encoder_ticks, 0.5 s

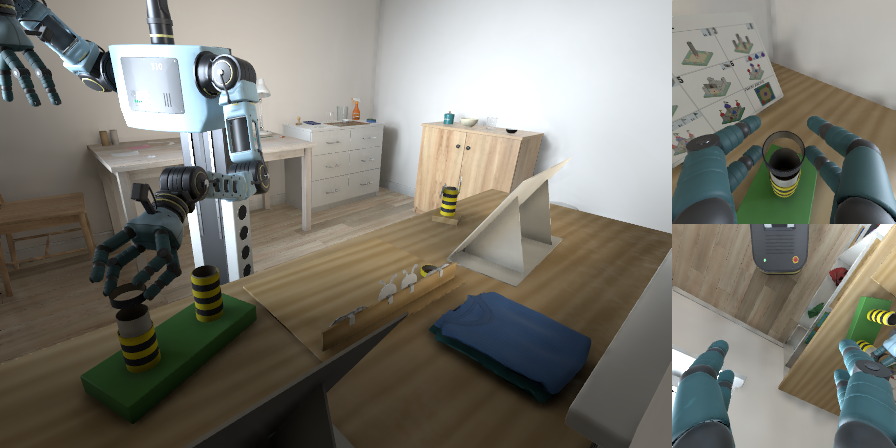R joints 130 1 -114 68 -45 88 147, 475 29 425, 0 0 -100, 0 100 0, 112, tips 19 -66 131, 19 66 131, -19 66 131, -19 -66 131. L joints 9 14 9 98 7 -44 96, 631 393 188, 89 19 -43, 21 -98 0, 47, tips 19 32 131, 19 -32 131, -19 -32 131, -19 32 131. Torso joints 741. Base. Camera 959 823 478, -88 -28 -39, -32 95 3
3530,2060,747,2817,1541,3049,3717,112,19,-66,131,19,66,131,-19,66,131,-19,-66,131,2149,2206,2154,3161,2126,1549,3142,47,19,32,131,19,-32,131,-19,-32,131,-19,32,131,741,0,0,2048

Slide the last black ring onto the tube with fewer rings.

3530,2059,747,2816,1541,3049,3717,112,19,-66,131,19,66,131,-19,66,131,-19,-66,131,2144,2203,2151,3136,2131,1579,3135,47,19,32,131,19,-32,131,-19,-31,131,-19,30,131,741,0,0,2048
